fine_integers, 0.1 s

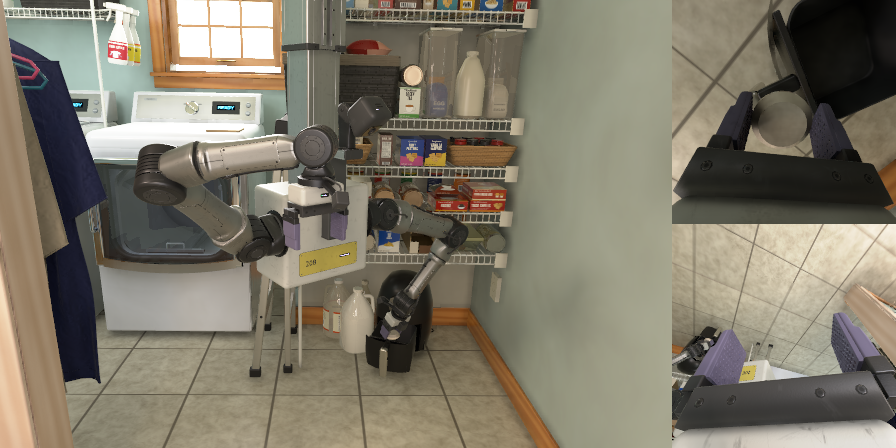R 442 -293 920, 0 0 -100, 0 -100 0, 94. L -107 465 234, -40 1 -92, 3 100 0, 63. Base. Camera 1162 -793 1201, -76 58 -28, 60 80 2
44162,-29255,92008,31415,-7,42,9400,-10688,46534,23398,-479,-27261,-83,6251,0,0,0

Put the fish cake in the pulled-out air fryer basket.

44085,-29212,91947,31418,-6,33,9400,-14327,49614,22998,-2143,-27189,-433,5253,9,-7,0
